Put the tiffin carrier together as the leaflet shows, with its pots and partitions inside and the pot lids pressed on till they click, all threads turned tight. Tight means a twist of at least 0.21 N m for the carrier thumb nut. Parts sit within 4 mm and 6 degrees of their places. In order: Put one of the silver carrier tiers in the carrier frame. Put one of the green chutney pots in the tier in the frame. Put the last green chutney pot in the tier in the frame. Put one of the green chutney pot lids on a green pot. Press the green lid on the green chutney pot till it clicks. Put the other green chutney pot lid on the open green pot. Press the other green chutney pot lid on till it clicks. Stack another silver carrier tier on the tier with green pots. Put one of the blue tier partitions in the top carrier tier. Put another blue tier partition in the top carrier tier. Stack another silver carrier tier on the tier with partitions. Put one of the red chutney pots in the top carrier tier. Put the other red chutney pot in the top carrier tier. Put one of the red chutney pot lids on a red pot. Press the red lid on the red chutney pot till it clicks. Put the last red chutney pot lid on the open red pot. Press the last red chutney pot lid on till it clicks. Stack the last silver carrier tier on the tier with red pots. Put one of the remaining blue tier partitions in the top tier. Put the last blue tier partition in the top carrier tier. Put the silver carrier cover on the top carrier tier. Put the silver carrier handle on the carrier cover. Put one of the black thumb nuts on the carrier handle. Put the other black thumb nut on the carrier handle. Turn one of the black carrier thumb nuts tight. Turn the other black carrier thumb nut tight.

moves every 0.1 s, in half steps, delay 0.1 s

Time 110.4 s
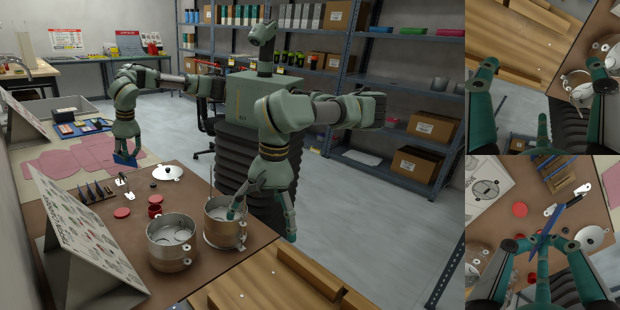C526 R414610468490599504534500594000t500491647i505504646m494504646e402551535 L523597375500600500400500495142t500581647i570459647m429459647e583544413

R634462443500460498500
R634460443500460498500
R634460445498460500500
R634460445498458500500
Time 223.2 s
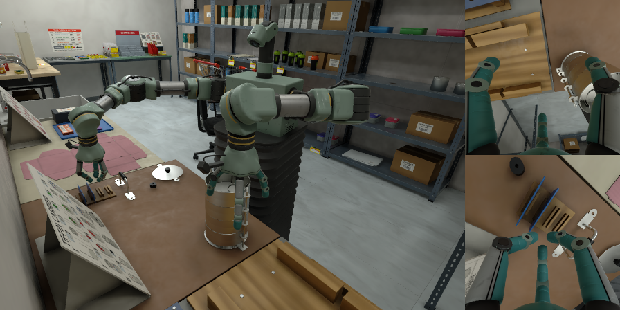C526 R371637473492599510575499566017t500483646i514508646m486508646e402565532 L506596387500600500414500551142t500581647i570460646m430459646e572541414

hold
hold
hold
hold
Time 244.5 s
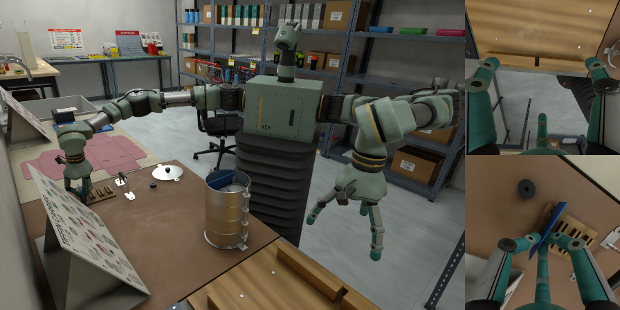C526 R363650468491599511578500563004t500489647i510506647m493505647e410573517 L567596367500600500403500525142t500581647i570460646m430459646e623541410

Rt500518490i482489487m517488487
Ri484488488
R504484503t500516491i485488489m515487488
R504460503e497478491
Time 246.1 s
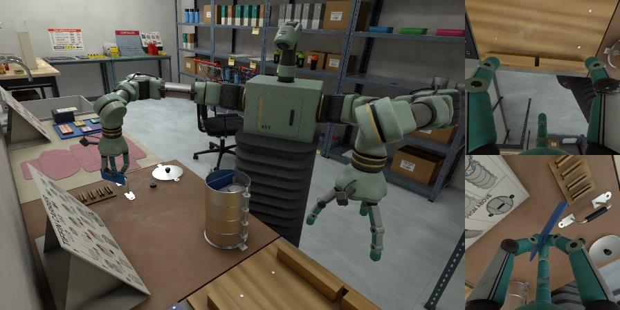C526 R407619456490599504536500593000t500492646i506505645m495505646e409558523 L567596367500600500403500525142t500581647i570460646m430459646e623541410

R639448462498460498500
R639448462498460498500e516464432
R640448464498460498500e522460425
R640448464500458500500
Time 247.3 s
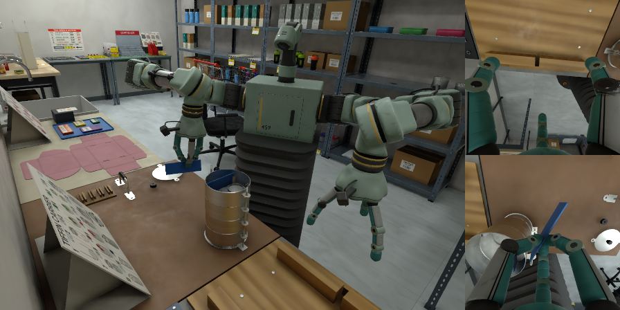C526 R474595436490599496468500595000t500492646i506505645m495505646e429538482 L567596366500600500403500525142t500581647i570460646m430459646e623541410

R640454464498458502500
R640466464498460502500
R628494468498460502500
R602534476500464502500
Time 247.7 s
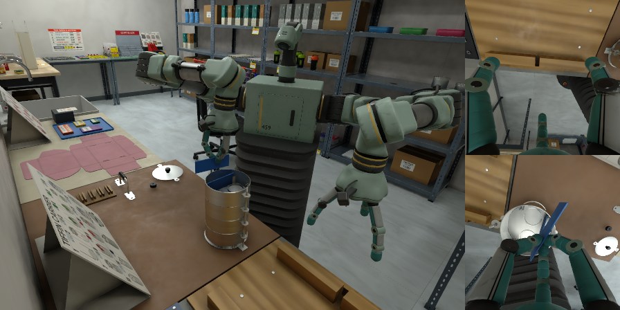C526 R497589430489599493447500585000t500492646i506505645m495505646e445532468 L567597366500600500403500525142t500581647i570460646m430459646e623541410

R566552485500470502500
R532544493
hold
hold
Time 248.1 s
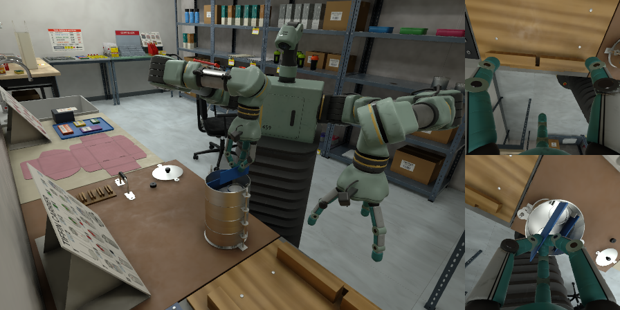C526 R508595427489599492434499575000t500492646i506505645m495505646e451536461 L567597366500600500403500525142t500581647i570460646m430459646e623541410

hold
hold
hold
hold
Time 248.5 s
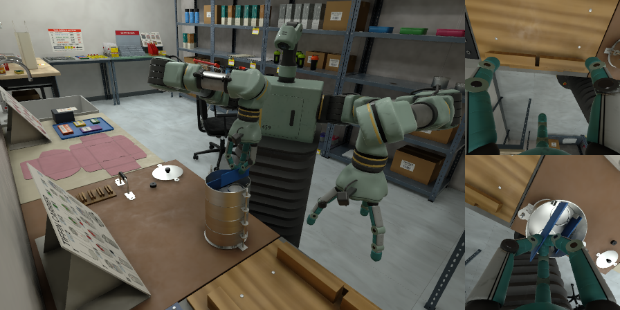C526 R508596427489599491434500575000t500492646i506505645m495505646e451536461 L567596367500600500403500525142t500581647i570460646m430459646e623541410

hold
R495498503
hold
hold
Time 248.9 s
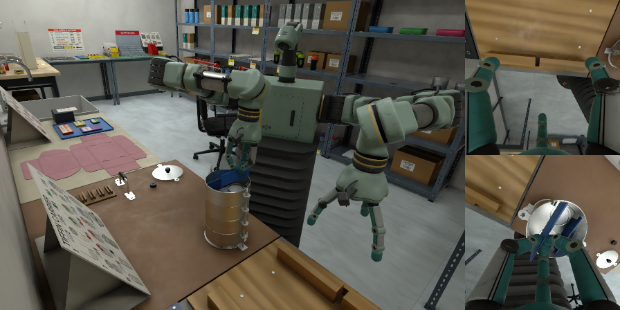C526 R508596427490599491434500575000t500492646i506505645m495505646e450536462 L567597366500600500403500525142t500581647i570460646m430459646e623541410

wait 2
R501502506496498497500
R501506506495498495500
R501514508495498495500
R501520508495498495500
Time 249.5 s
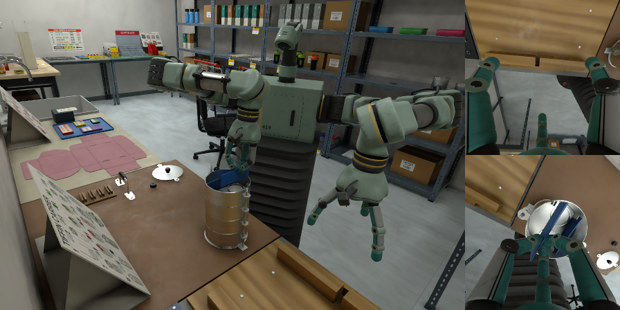C526 R508597427491599490433502575000t500492646i506505645m495505646e449537462 L567597366500600500403500525142t500581647i570460646m430459646e623541410

R501528506
R499534504
R500536502
R499534504
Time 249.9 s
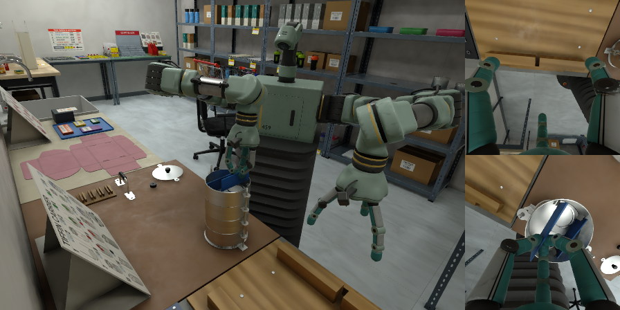C526 R508601427493599488433504574000t500492646i506505645m495505646e448541461 L567597366500600500403500525142t500581647i570460646m430459646e623541410

R499522504
R499510504
hold
hold
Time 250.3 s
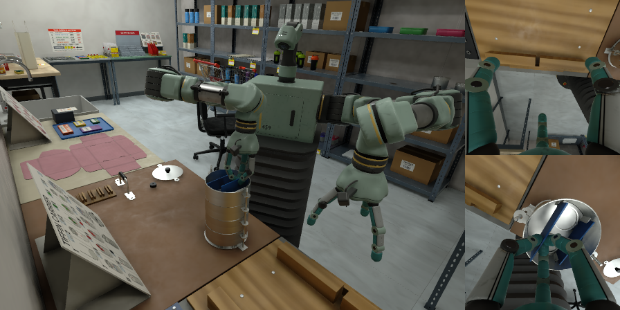C526 R508605427493599488433504574000t500492646i506505645m495505646e448543461 L567597366500600500403500525142t500581647i570460646m430459646e623541410

hold
R500510502
R500522502
R499532504
R499532504
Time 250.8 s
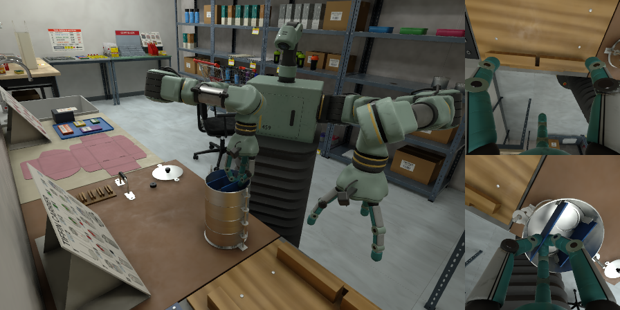C526 R508608427493599488433504574000t500492646i506505645m495505646e447545460 L567597366500600500403500525142t500581647i570460646m430459646e623541410

R499522504
R499512504
hold
hold
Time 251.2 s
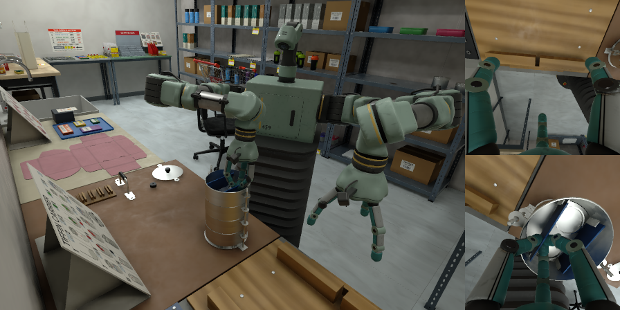C526 R508611428493599488433504574000t500492646i506505645m495505646e447547460 L567596366500600500403500525142t500581647i570460646m430459646e623541410

Rt500508496i492494495m509494494
R500498502t500501500i499500500m501500500
Rt500498500i501501500m499501500
R500494502t500497500i502501500m498501500
R498470502t500496499i503501499m497501499
R497438504m496501500
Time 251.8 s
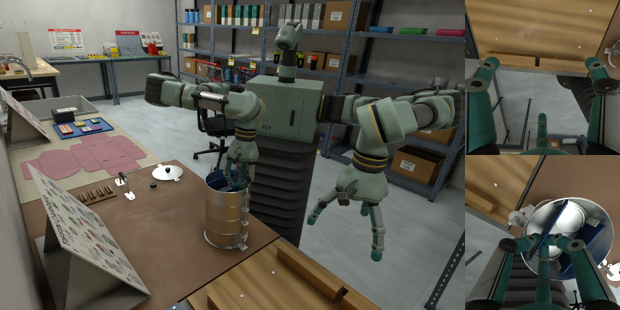C526 R508610428493599488433504574006t500488647i508507646m493507646e447547460 L567597366500600500403500525142t500581647i570460646m430459646e623541410

R493398505t500498500m497501500
R485378514t500498501i502500501m497501501
R458384529t500499500i502500501m497500500
R428412548500502500500t500499500i503500501
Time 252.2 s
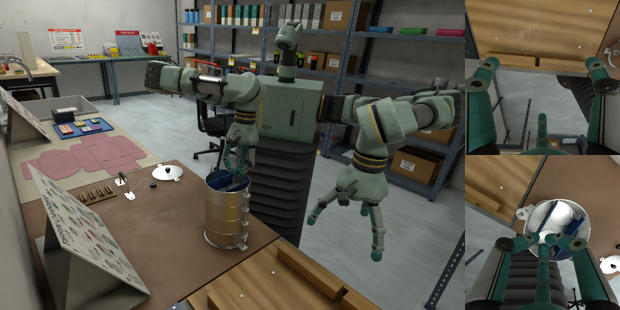C526 R506593429493599488433504574011t500486647i511507646m489508646e446535465 L567597366500600500403500525142t500581647i570460646m430459646e623541410

R401464566500506498500m498500500
R387508573503512496500
R383540577503516496500
R383554575505516497500
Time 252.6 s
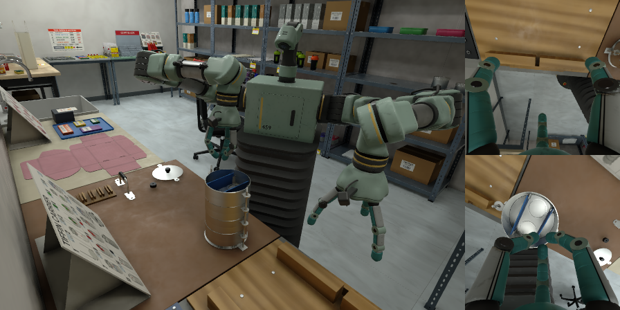C526 R490591439494599488437505577014t500485647i513507646m487508646e432536480 L567596367500600500403500525142t500581647i570460646m430459646e623541410

R387558575503516496500
R389560576503516496500
R389560576503518496500
R387560575504516499500
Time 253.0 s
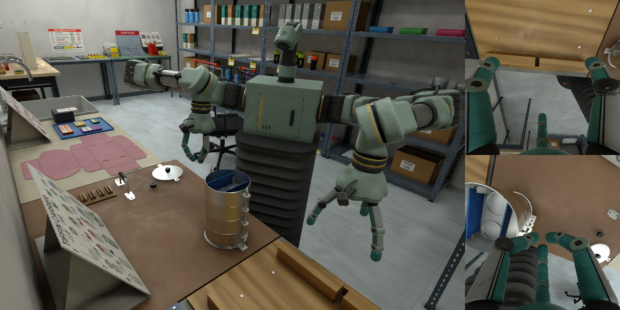C526 R471601451495599490444505583014t500485647i513507646m487508646e418545499 L567597366500600500403500525142t500581647i570460646m430459646e623541410

R387560575504516499500
R387560573504516499500
R387558573503518496500
R389558574503518496500
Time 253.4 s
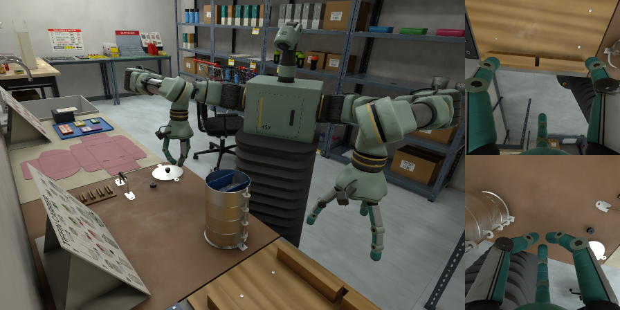C526 R452611463496600493452504588014t500485647i513507646m487508646e410555522 L567596367500600500403500525142t500581647i570460646m430459646e623541410

R392560580503518496500
R399560588504516499500
R413560598504516499500
R430560609504516499500
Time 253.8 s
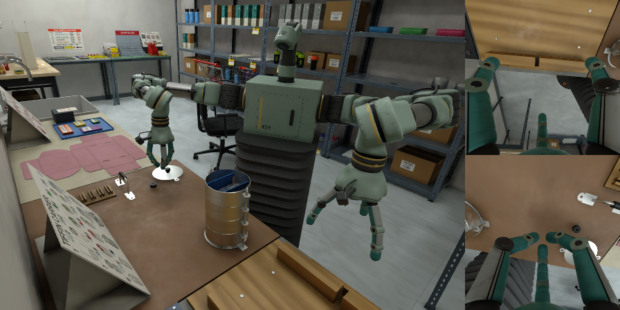C526 R435621477498600495461504592014t500485647i513507646m487508646e410564545 L567596367500600500403500525142t500581647i570460646m430459646e623541410

R452558621502516498500
R472556631502516498500
R490552636502516498500e557542638
R502550638504518499500e566536634
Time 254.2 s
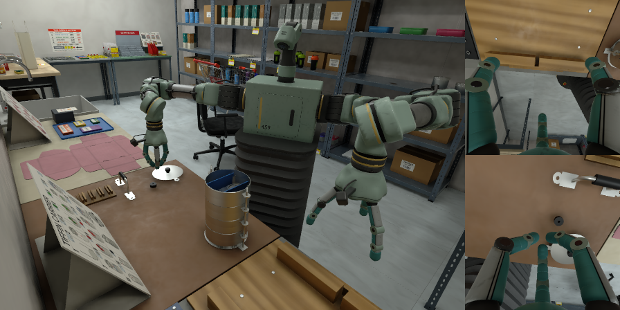C526 R428631497499600496470503595014t500485647i513507646m487508646e416571568 L567596367500600500403500525142t500581647i570460646m430459646e623541410

R508548640504518499500e578534632
R508548638504516499500e587524625
R507544629504516499500e591518616
R508540615504514499500e585510594
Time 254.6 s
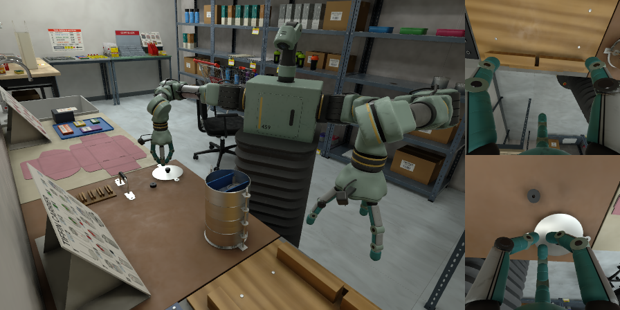C526 R429639519499600498479501598014t500485647i513507646m487508646e430576591 L567596367500600500403500525142t500581647i570460646m430459646e623541410

R508526581
hold
hold
hold
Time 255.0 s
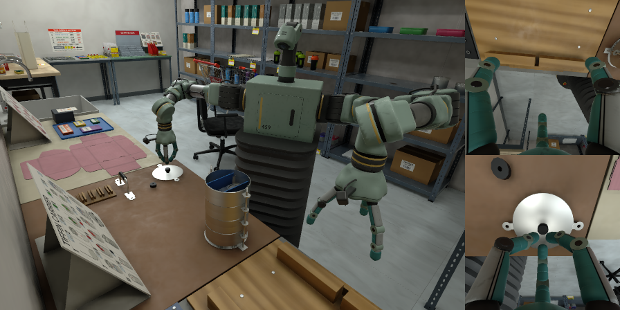C526 R430643529500600500483500599014t500485647i513507646m487508646e439577599 L567596367500600500403500525142t500581647i570460646m430459646e622541410

hold
hold
hold
hold
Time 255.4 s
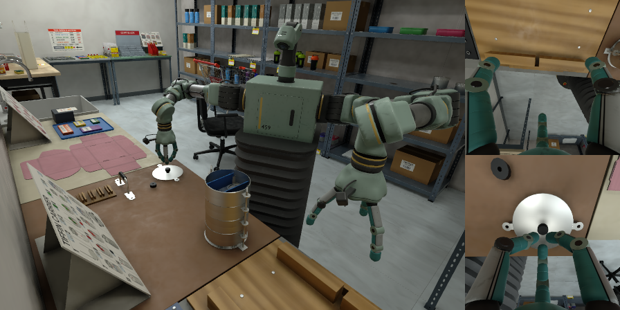C526 R430643529500600500483500599014t500485647i513507646m487508646e439577599 L567596367500600500403500525142t500581647i570460646m430459646e622541410

R504496501
R504496501
hold
hold
R504502503t500495500i504502500m496502500
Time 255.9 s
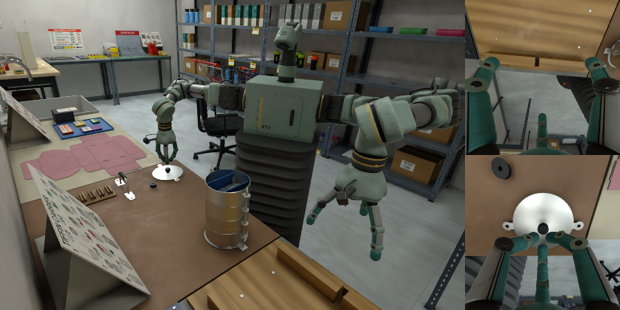C526 R430643529500600500483500599014t500485647i513507646m487508646e438577599 L567596367500600500403500525142t500581647i570460646m430459646e622541410

R504506503t500487500i511507500m489506500
R504510503m489506500
R502512500
R502530500
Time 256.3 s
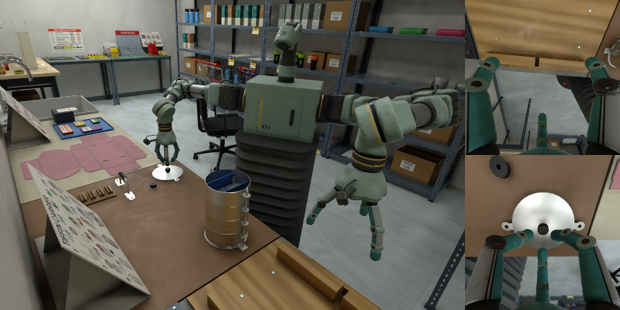C526 R430645529500600500483500599037t500473647i523513646m477513646e439577599 L567596367500600500403500525142t500581647i570460646m430459646e622541410

R500548502e495518493
R500556502e494522489
R500550502
R502530502
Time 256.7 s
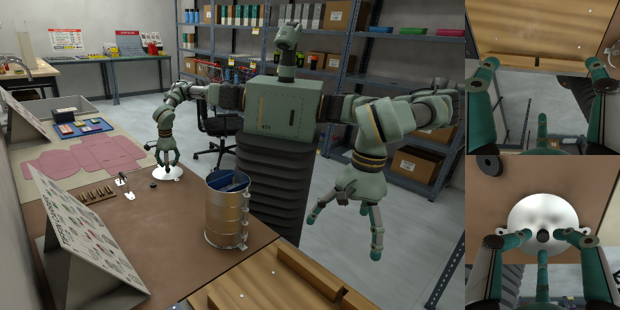C526 R430653529500600500483500599040t500472647i524514646m476514646e438580598 L567596367500600500403500525142t500581647i570460646m430459646e622541410

R502514502
hold
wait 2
Rt500508500i494496500m507496500
Rt500512500i491494500m510494500
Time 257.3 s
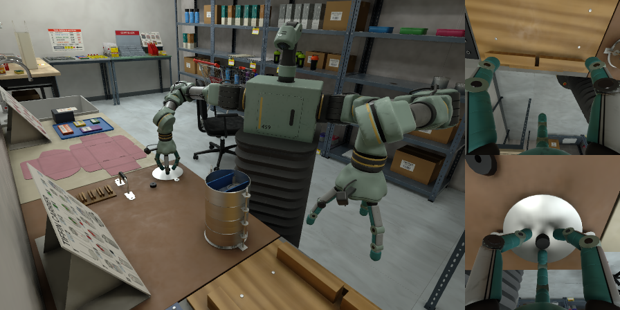C526 R430655529500600500483500599039t500472647i524514646m476514646e438580598 L567596367500600500403500525142t500581647i570460646m430459646e622541410

Rt500512500i490494500m510494500
Rt500511500i490494500m510494500
Rt500502499i498499499m502499499
Rt500507495i491494494m509495494
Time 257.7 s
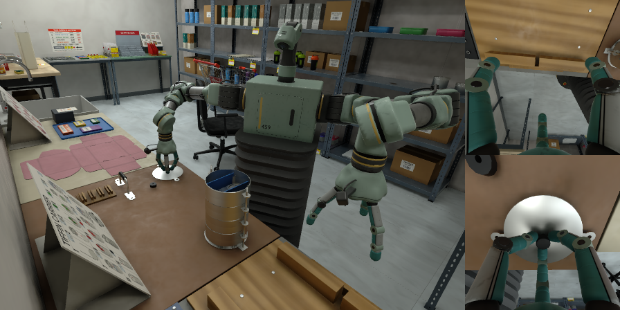C526 R430655529500600500483500599019t500484648i516510648m484509648e438580598 L567596367500600500403500525142t500581647i570460646m430459646e622541410

Rt500512492i484490489m516491489
Rt500514492i482489489m517490489
R502486500i483490490
R504462501
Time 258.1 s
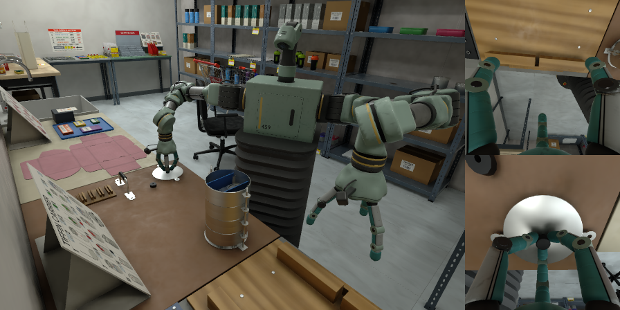C526 R430655529500600500483500599018t500484646i516509646m486508646e438580598 L567596367500600500403500525142t500581647i570460646m430459646e622541410

R502430498500498500500
R503398492e494470501
R504376478e480474486
R505368462
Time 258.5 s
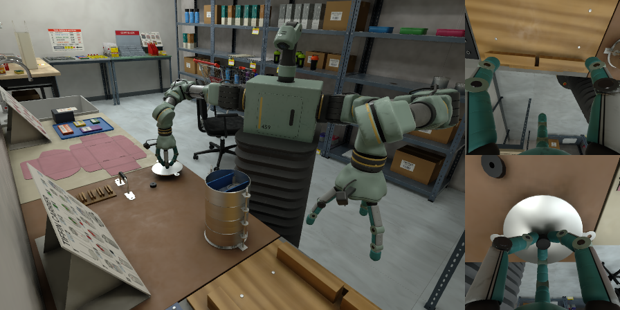C526 R430644529500600500482500598018t500484646i516509646m486508645e438576598 L567596367500600500403500525142t500581647i570460646m430459646e622541410

R503372440
R503384417
R502398397
R504412385
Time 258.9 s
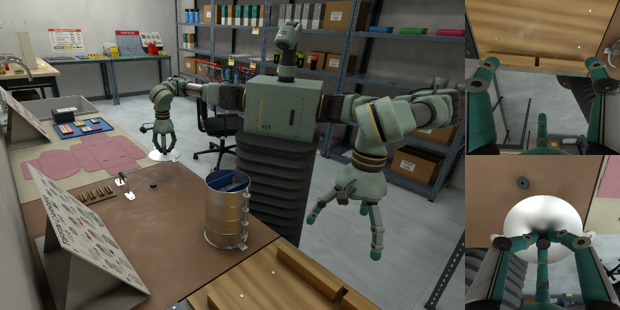C526 R430624519500600500482500598018t500484646i516509646m486508645e427571586 L567596367500600500403500525142t500581647i570460646m430459646e622541410

R505422379
R508426377
R516428377500498500500
R530430379
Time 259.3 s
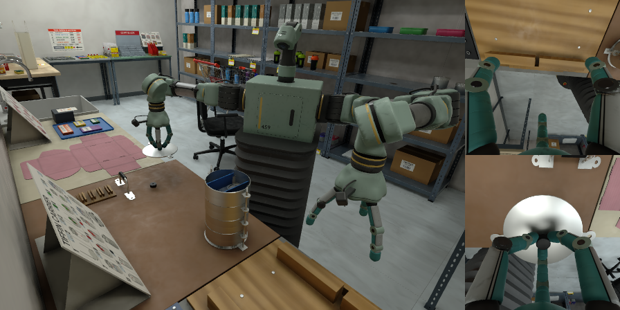C526 R430612499500600500482500598018t500484646i516509646m486508645e414567563 L567597366500600500403500525142t500581647i570460646m430459646e623541410

R551436383
R572442391e475462345
R595452403e487460347
R610460418
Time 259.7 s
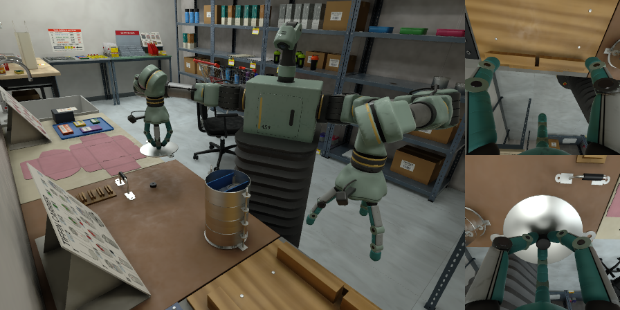C526 R438602480500600501481499598018t500484646i516509646m486508645e409561538 L567596367500600500403500525142t500581647i570460646m430459646e623541410

R623468428
R627472435
R631474438498498500500
R631476440
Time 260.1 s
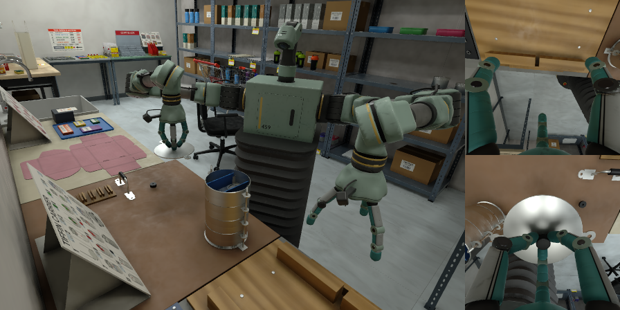C526 R457597467500600501481499598018t500484646i516509646m486508645e411556513 L567596367500600500403500525142t500581647i570460646m430459646e623541410

R631476440
R631476440
R631476440
R631476440
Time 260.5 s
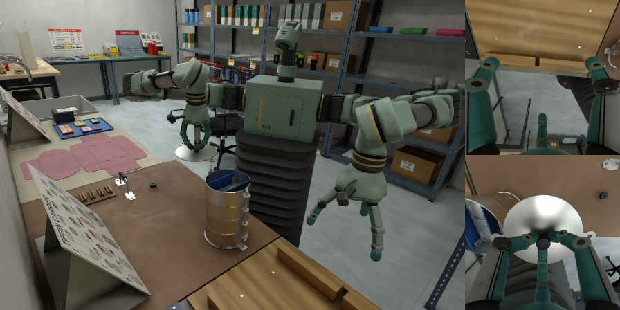C526 R478593457499600500480500598018t500484646i516509646m486508645e421553487 L567597366500600500403500525142t500581647i570460646m430459646e623541410

R631478440t500512494i482490489
R631482438
R622496443
R608516452
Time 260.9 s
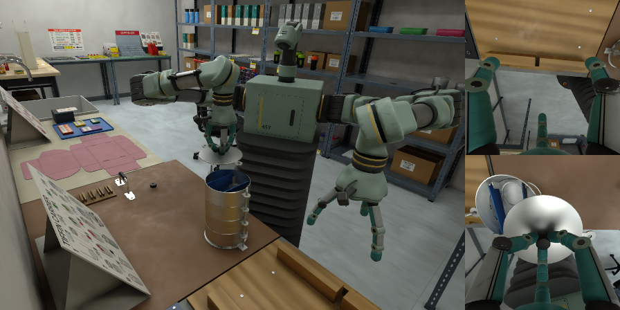C526 R499590447499600500480500598017t500484646i515509646m486508645e438550467 L567597366500600500403500525142t500581647i570460646m430459646e623541410

R579526467
R544522481
R517508495498498498500
R502500502
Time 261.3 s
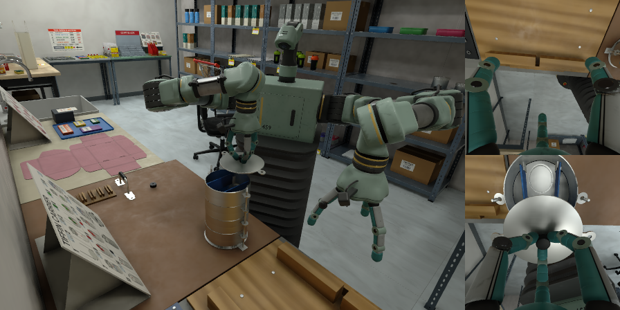C526 R512594440499600500480500598017t500484646i515509646m486508645e447552459 L567597366500600500403500525142t500581647i570460646m430459646e623541410

hold
hold
hold
hold
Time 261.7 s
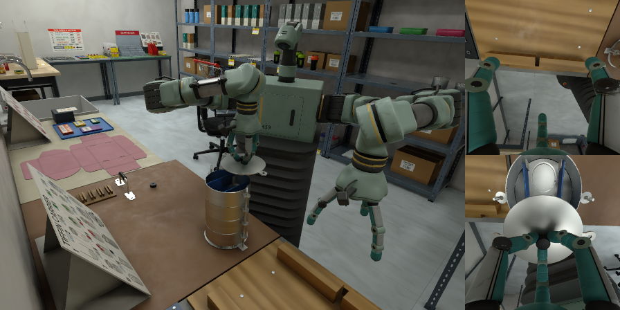C526 R512594441500600500480500598017t500484646i515509646m486508645e447552459 L567596366500600500403500525142t500581647i570460646m430459646e623541410

R498498502
hold
R495498503
hold
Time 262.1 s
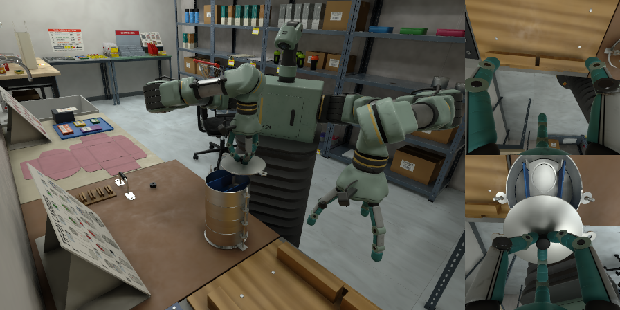C526 R512594440500600500480500598017t500484646i515509646m486508645e446552459 L567597366500600500403500525142t500581647i570460646m430459646e623541410

hold
hold
hold
R482498487500502502500
R463500469
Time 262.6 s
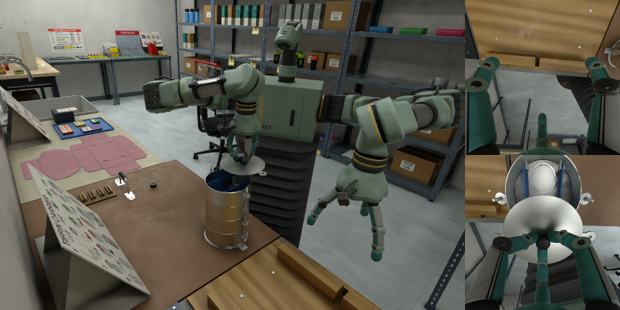C526 R511594441500600500479500598017t500484646i515509646m486508645e446552459 L567597366500600500403500525142t500581647i570460646m430459646e623541410

R449502458500504502500
R447504458
R456508464498504502500m516492491
R464510471
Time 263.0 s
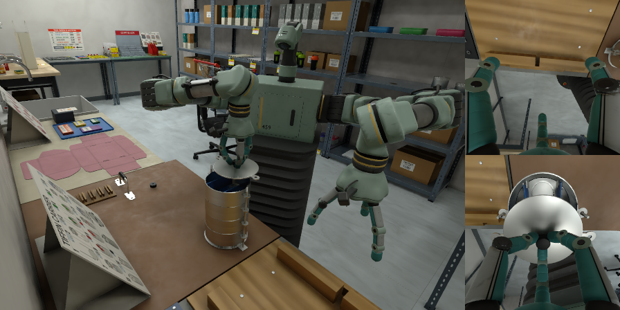C526 R504595434499600500481500598017t500484646i515509646m486508645e442551463 L567597366500600500403500525142t500581647i570460646m430459646e623541410

R478516484
R489520494
R496524499
R500524502
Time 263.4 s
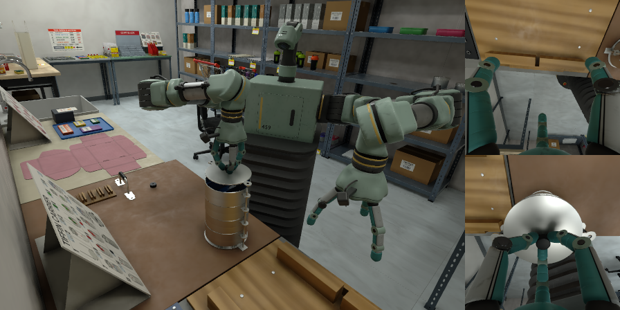C526 R500598431499600499482501598018t500484646i515509646m486508646e440553464 L567597366500600500403500525142t500581647i570460646m430459646e623541410

R500526502
R499524504
R499516504
hold
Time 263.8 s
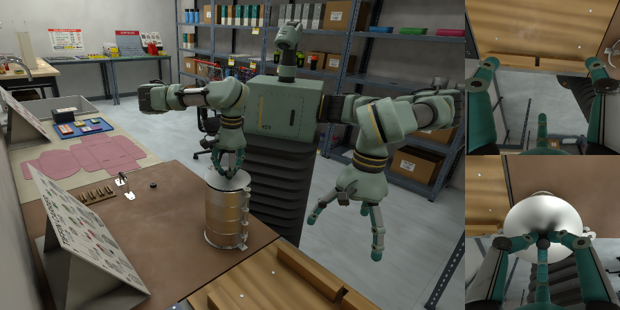C526 R500603431499600499482501598018t500484646i515509646m486508646e440556464 L567597366500600500403500525142t500581647i570460646m430459646e623541410

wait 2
Rt500506497i491494495m508496496
Rt500501500i499500500m501500500
Rt500499500i501501500m499501500
R500492502t500497500i502501500m498501500
R500472502500502500500t500496500i503502500m497502500
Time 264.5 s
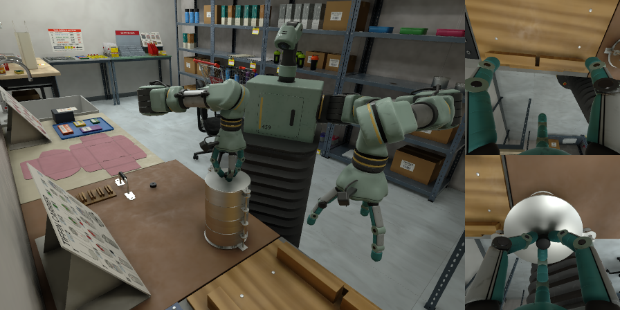C526 R500603431499600499482501598022t500482646i517510646m484510646e440556464 L567597366500600500403500525142t500581647i570460646m430459646e623541410

R493448507500504500500t500493500i505503500m495503500e501474504
R468436523500512500500m495503500
R435444543500522500500t500496500
R404472560500528498500t500498500
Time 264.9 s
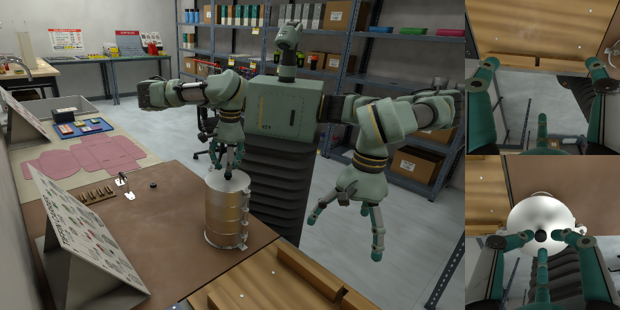C526 R496595433499600499488501599034t500475646i522513646m479512646e437552467 L567597366500600500403500525142t500581647i570460646m430459646e623541410

R388500569500532498500
R381522572500532498500
R383532573500532500500
R385536573500532500500
